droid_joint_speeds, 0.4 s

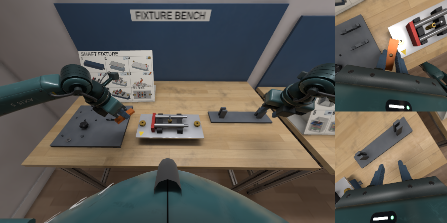R joints 71 83 -68 122 -112 83 63, 431 -398 153, 37 -17 -91, -40 -92 1, 38. L joints 81 60 -81 124 -102 74 27, 434 178 140, 30 -24 -92, -62 -79 0, 23. Torso joints 424. Base. Head 0 46. Camera 110 0 489, 70 0 -72, 0 -100 0

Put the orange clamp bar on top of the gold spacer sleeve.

[0.00, 0.00, 0.00, 0.00, 0.00, 0.00, 0.00, 0.65, 0.06, -0.77, -0.04, -0.14, -0.36, 0.41, 1.25, 1.00, 0.000, 0.000, 0.000, 0.000, 0.00, 0.00]
